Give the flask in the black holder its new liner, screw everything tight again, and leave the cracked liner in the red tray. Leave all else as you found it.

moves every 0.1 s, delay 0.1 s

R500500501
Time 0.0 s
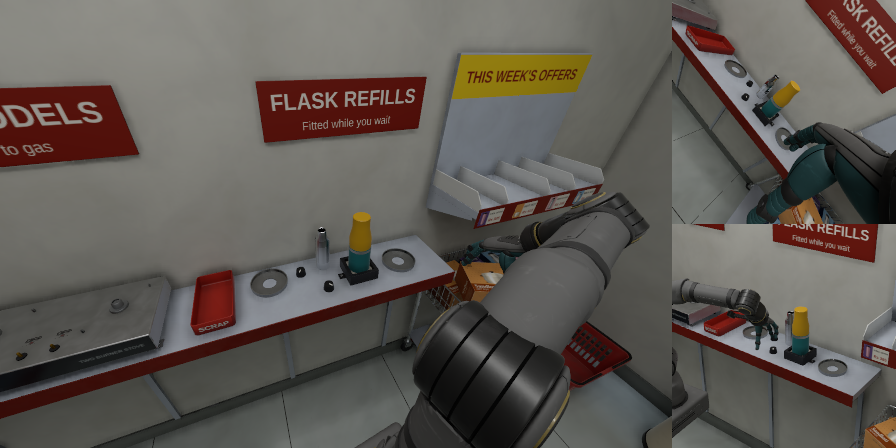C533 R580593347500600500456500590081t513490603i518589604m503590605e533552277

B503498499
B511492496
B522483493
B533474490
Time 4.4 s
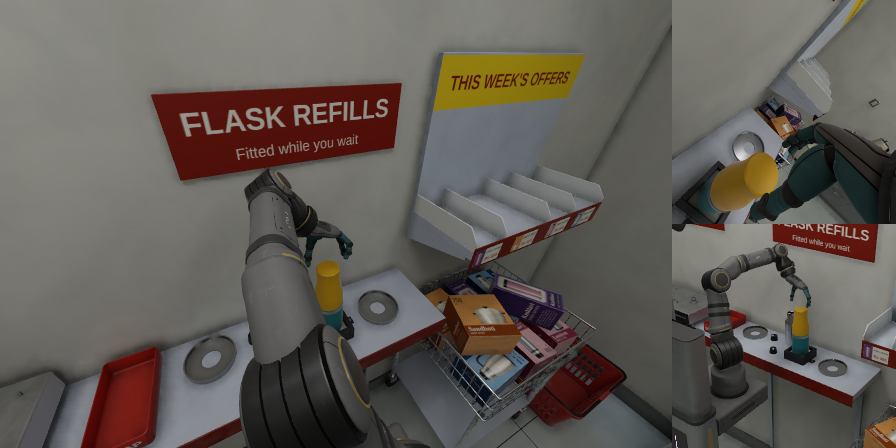C533 R498595363500600500592500539076t513495605i518583605m503584605e498558276

R501524504500506500500t500508501i500495501m500497500
R501534504499508500500t500502500i500499500m500498500
R501536504500509500500t500503500i500498500
R501528502t500513500i500491500m500495500
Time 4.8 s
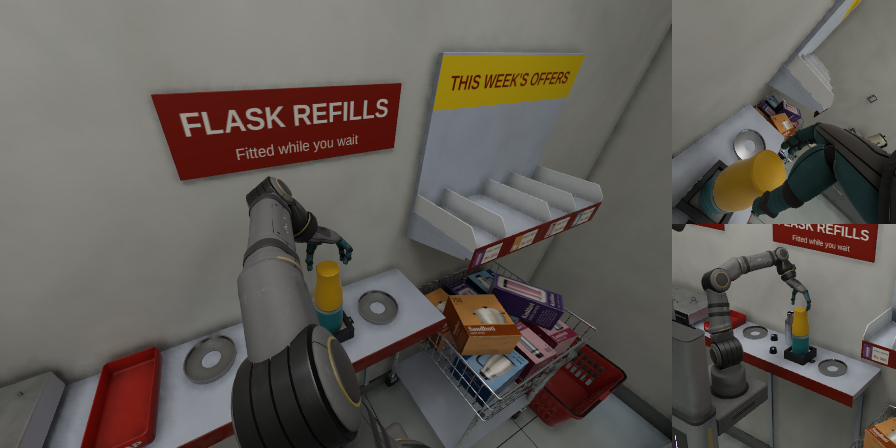C533 R498600364500600500594500535068t513500605i518580606m503582605e496559277

Rt500501500i500501500m500499500
Rt500509500i500495500m500495500
Rt500493499i500504499m500499500
hold
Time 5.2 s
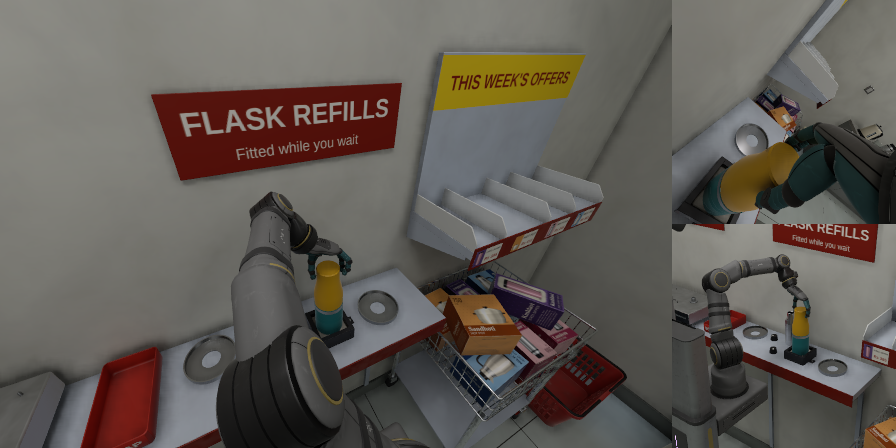C533 R499607364500600500596500530060t513505605i518577606m503579605e493561278

Rm500501500
Rt500502500i500497500m500497500
Rt500505500i500494500m500495500
hold
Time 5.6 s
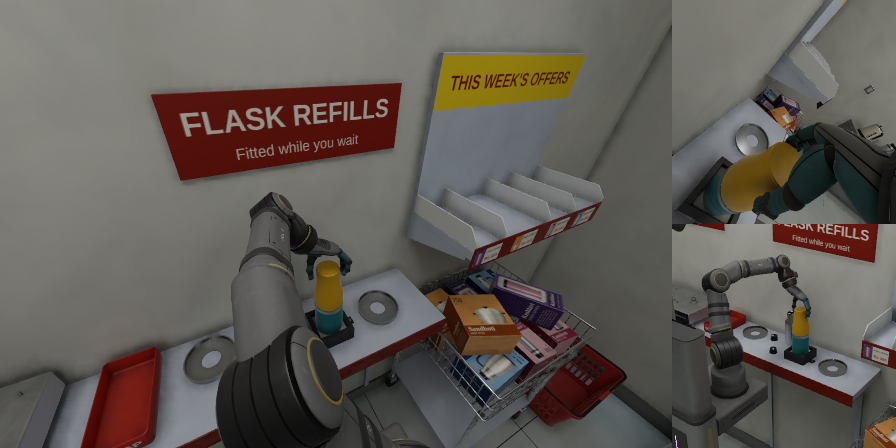C533 R498608364500600500596500530065t513501604i518578605m504578605e493561278

Rt500505500i500495500m500495500
Rt500505500i500499500m500495500
Rm500495500
Rt500501500i500498500m500499500
Rt500511499i500491500m500496499
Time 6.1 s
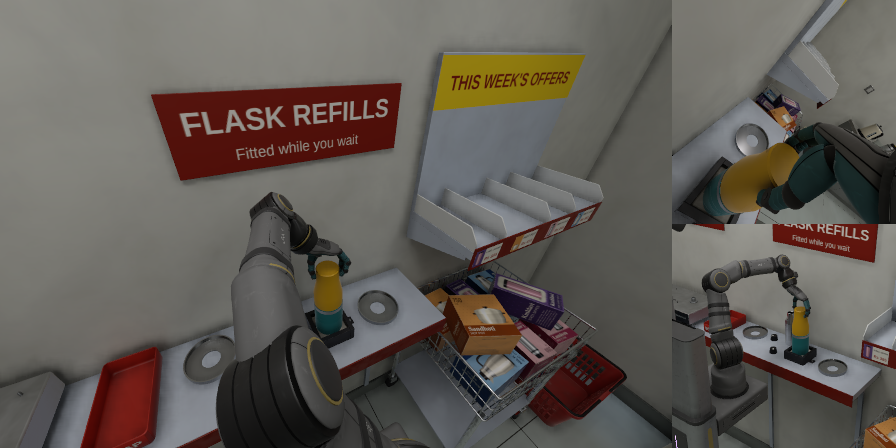C533 R499608364500600500595500530052t513508604i518572605m503572605e493561278

Rt501523497i500484499m500492499
Rt502531494i499480498m500489498
R501500501500499500500i499481497
R500501501499494500500t502531493i499479497m501488498
R500501501500487500500
R500500500500477500500e527486486
R501500500500468500500
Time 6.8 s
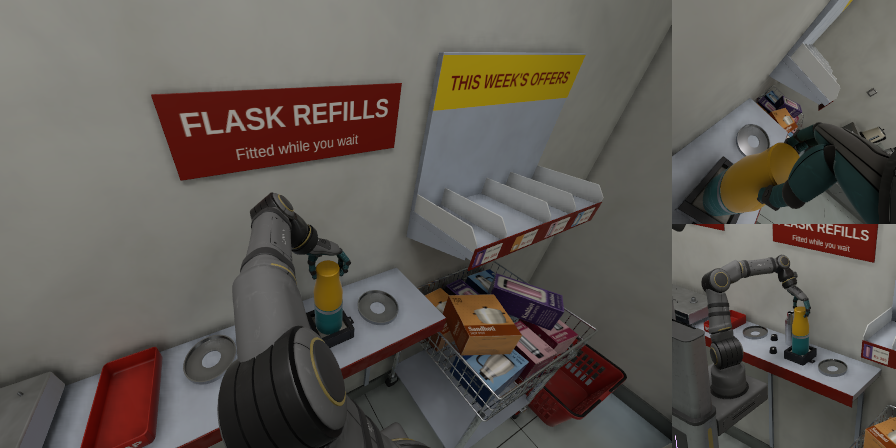C533 R499608365500600500594500534048t514510605i518571605m503571605e494560277

R501500500500459500500
R500501501500453500500e546483477
R500502501499445500500t497531492
R500502501499438500500
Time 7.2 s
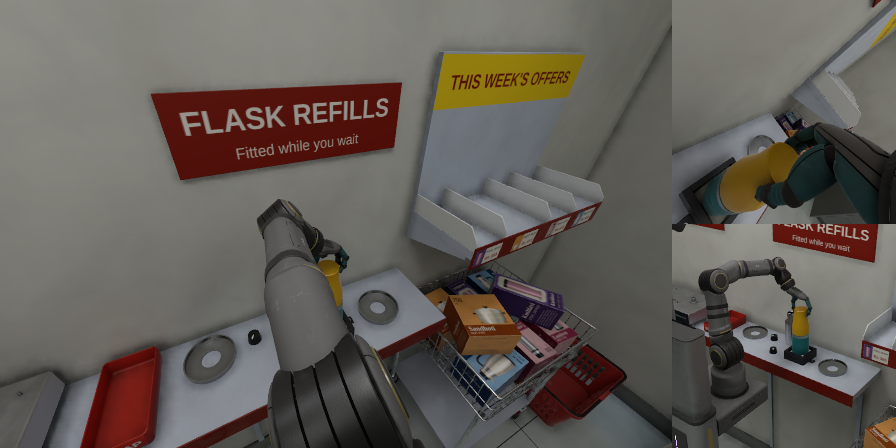C533 R499607364500600501576500565048t516509605i518571605m503570605e507554271

R499501501500433500500
R500500501501430500500
R500500501501430500500
R501500501501429500500
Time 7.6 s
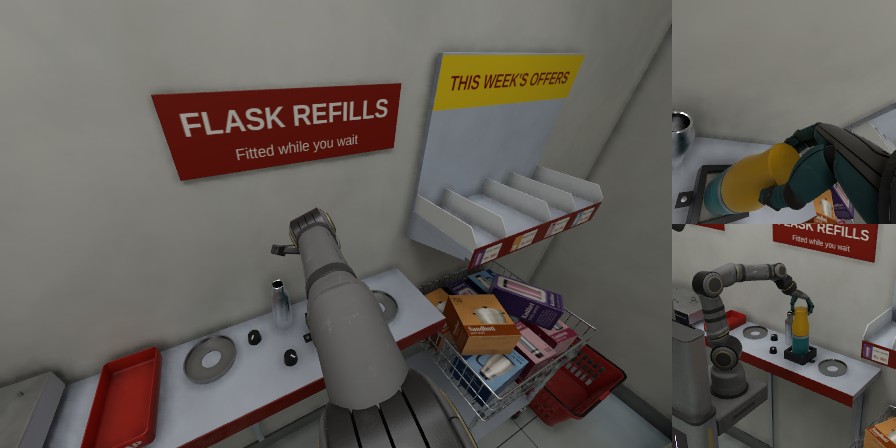C533 R498608364500600499519501598048t511510604i518570605m503571605e515553263

R500500501501429500500
R500499502501429501500
R500499502501429501500t504530493
R499499502500428501500
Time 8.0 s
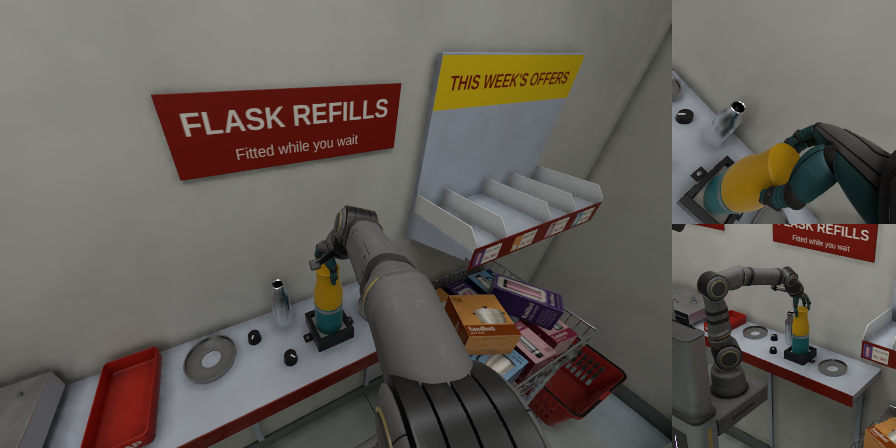C533 R499607364501600499448501586048t511510604i519570605m503571605e524552267

R499499502500428501500
R499499502500428502500
R499499501500428502500
R499499501499429502500e506519563
